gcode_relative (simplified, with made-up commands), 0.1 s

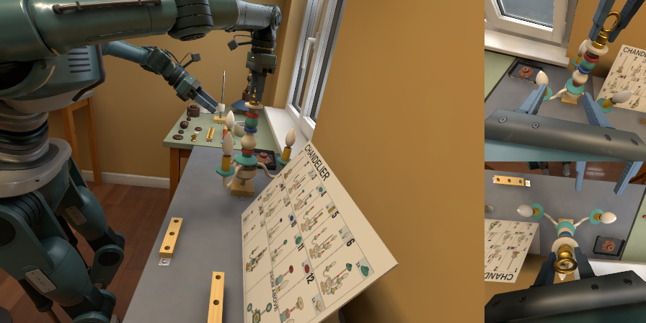R 570 24 335, -1 0 -100, -6 100 0, 35. L 459 108 275, 81 -20 -56, -24 -97 -1, 69. Base. Camera 307 -727 483, 29 86 -42, 96 -26 12

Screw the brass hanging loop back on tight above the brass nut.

T1 G91 G1 X-0.3 Y-0.5 Z-0.1 A0.0 B0.0 C0.0 S69.5
